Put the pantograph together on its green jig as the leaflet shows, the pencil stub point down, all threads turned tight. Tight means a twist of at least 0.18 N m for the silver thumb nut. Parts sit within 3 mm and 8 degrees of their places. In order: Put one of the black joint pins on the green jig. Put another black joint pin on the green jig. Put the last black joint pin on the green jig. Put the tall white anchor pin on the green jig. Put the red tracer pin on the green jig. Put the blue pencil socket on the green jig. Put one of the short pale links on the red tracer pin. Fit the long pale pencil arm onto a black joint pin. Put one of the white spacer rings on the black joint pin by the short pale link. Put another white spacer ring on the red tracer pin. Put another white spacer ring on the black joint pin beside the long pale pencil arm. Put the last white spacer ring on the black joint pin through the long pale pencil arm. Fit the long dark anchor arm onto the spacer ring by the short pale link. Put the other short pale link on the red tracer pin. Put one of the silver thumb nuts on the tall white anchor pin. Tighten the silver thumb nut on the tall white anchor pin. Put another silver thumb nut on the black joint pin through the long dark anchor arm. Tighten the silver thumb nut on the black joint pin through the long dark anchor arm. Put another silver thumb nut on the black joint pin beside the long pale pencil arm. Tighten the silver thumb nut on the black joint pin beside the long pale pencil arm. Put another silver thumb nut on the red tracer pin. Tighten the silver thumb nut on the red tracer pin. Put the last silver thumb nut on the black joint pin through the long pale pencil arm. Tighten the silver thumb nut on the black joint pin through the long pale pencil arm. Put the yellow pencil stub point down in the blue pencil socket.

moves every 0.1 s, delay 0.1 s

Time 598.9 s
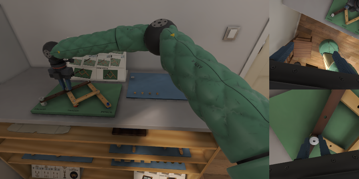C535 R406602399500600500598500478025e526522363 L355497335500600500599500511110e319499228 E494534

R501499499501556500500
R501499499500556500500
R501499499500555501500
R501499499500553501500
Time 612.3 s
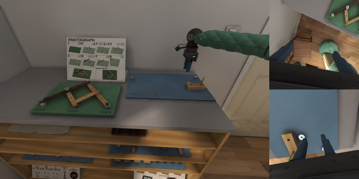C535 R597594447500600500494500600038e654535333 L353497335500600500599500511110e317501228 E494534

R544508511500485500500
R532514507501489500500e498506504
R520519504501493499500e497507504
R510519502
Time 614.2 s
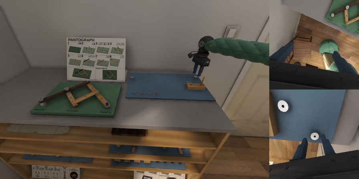C535 R614606452500600500473500596038e655540332 L353497335500600500599500511110e317500228 E494534

R501506499
R501510500
R500512500500499500500
R500511499
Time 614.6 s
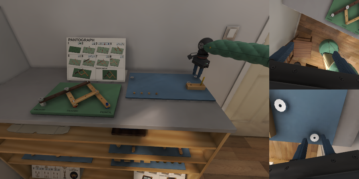C535 R614610452500600500473500596038e655542333 L353497335500600500599500511110e317500228 E494534

R500509499
hold
hold
hold
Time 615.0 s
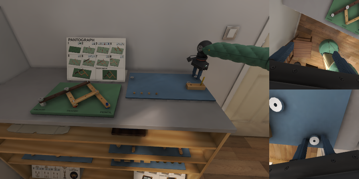C535 R614613452500600499472501596038e655543333 L353497335500600500599500511110e317500228 E494534

hold
R501499499500500500462
hold
hold
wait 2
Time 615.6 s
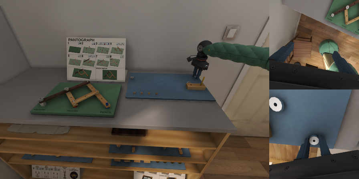C535 R614613452500600499472501596025e655543333 L353497335500600500599500511110e317500228 E494534

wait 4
R500494499
R500488499
R501477499
R500469498
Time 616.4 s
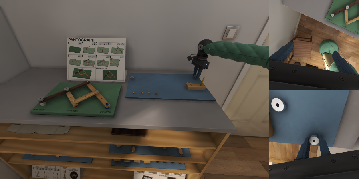C535 R614608452500600500472500596025e655542332 L353497335500600500599500511110e317500228 E494534

R494466497500498500500
R485467497500495500500e490487507
R472474495500491500500e487488510
R461483493500488500500e486492511
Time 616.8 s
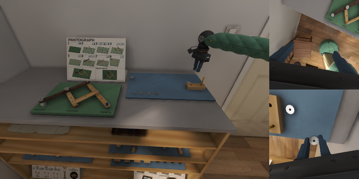C535 R608596452500600500466500594025e654536333 L353497335500600500599500511110e316500228 E494534

R452492491500485500500
R447496491500483500500
R444499490500482500500
R443499490500482500500e477499519
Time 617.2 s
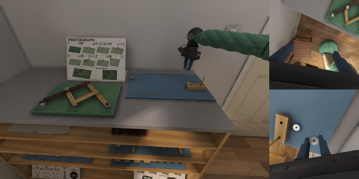C535 R590594449501600500448500585025e650535336 L353497335500600500599500511110e317500228 E494534

R442499490500481501500e474498521
R443498490500481501500e473498521
R443499489500482500500e472501521
R444499490500482500500e470500521
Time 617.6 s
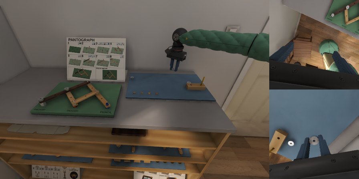C535 R566594445500600500427500568025e643534342 L353497334500600500599500511110e317501228 E494534

R444499490500482500500e468502522
R443498490500482501500e466500522
R443499490500482501500
R443499490500481501500
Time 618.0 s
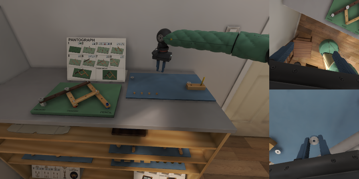C535 R539594441500600500410500544025e629532351 L353497334500600500599500511110e317500228 E494534

R444498490500481500500
R444498490500482500500e459501520
R442499490500482500500e455499520
R444499490500482501500
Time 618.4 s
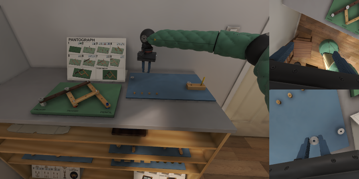C535 R515594437501600500402501519025e614531358 L353497334500600500599500511110e317500228 E494534

R444498490500482501500
R445499490500482501500
R444498490500482500500
R443498490500481500500e448503514
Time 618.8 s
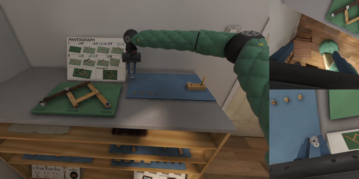C535 R495594434500600500400500496025e603532363 L354497334500600500599500511110e318500228 E494534

R443498490501481500500
R444499490501482501500
R444499490500482501500
R444499490500482500500
